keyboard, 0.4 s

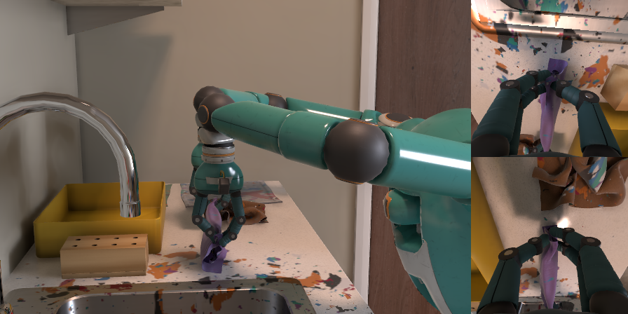R -54 351 1275, 1 100 0, 99 -1 12, 0, tips 0 -7 143, 12 8 145, -12 8 145. L -33 350 1045, 0 100 1, -99 0 -10, 0, tips 0 6 143, 12 -6 145, -12 -6 145. Base. Camera 412, 0 18 98, 100 1 0

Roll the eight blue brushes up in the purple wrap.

R> a10 f2 s2 L> a10 f2 s1
